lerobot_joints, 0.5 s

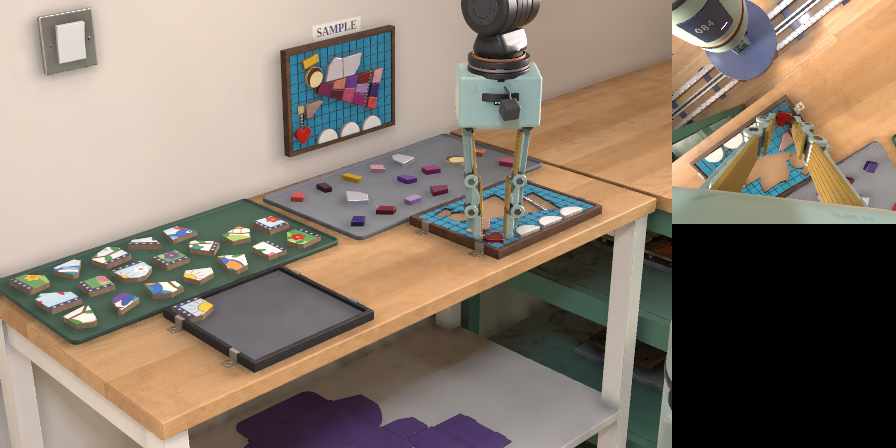R joints -5 17 142 0 21 -133, 470 41 41, 0 0 -100, 67 74 0, 34. Torso joints 28. Camera -598 1236 723, 71 -58 -39, -64 -76 -2
{"j1.pos": -5.4, "j2.pos": 17.1, "j3.pos": 142.3, "j4.pos": 0.1, "j5.pos": 20.6, "j6.pos": -132.7, "grip.pos": 19, "t1.pos": 28.2}

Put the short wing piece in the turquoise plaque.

{"j1.pos": -2.2, "j2.pos": 17.3, "j3.pos": 134.7, "j4.pos": -0.1, "j5.pos": 28.2, "j6.pos": -116.2, "grip.pos": 31, "t1.pos": 28.2}
